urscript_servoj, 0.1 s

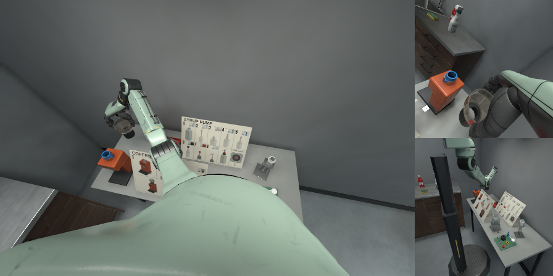R joints -43 45 65 34 -89 -54, 505 566 310, -2 5 -100, -23 97 5, 83, tips 20 6 149, 31 108 150, 8 108 150, -14 52 67. Torso joints 775. Base. Head 12 57. Camera 99 14 961, 53 11 -84, 20 -98 0
servoj([-0.7445, 0.7893, 1.1346, 0.5983, -1.5460, -0.9501])
rq_move(70)
set_thumb([0.020, 0.006, 0.149])
set_index([0.031, 0.108, 0.150])
set_middle([0.008, 0.108, 0.150])
set_ring([-0.014, 0.052, 0.067])
set_torso([0.775])
set_base([0.000, 0.000, 0.0000])
set_head([0.2012, 0.9996])

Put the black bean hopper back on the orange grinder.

servoj([-0.7806, 0.8009, 1.2088, 0.6340, -1.6418, -0.9370])
rq_move(103)
set_thumb([0.022, 0.040, 0.146])
set_index([0.030, 0.090, 0.150])
set_middle([0.008, 0.091, 0.148])
set_base([0.000, 0.000, 0.0003])
set_head([0.2004, 0.9980])
